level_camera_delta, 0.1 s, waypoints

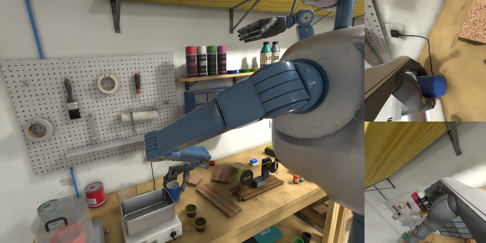R 394 -173 1131, -88 35 -32, -39 -16 91, 136, tips 21 -15 175, 30 148 177, 6 149 178, -18 150 173, -40 147 146. L -107 694 971, -42 72 -55, 79 0 -61, 69, tips 22 -19 176, 34 -110 178, 9 -109 178, -14 -59 80, -31 -59 73. Camera 1677, -2 27 96, 100 7 0

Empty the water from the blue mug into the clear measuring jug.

R500500499500500500500 L443449521505526496486t501473496i498515498m499513497r500498499l501500500
